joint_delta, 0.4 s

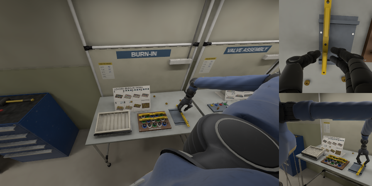R joints 89 99 -118 96 -61 -3 27, 382 -845 78, 0 1 -100, 51 86 1, 28, tips 0 -26 177, 15 25 178, -15 24 178. Torso joints 922. Base. Camera 121 -63 888, 62 -45 -64, -59 -81 0

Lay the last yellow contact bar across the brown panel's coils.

R471468468470561514499500t500500500i500500500m500500500 B500500500
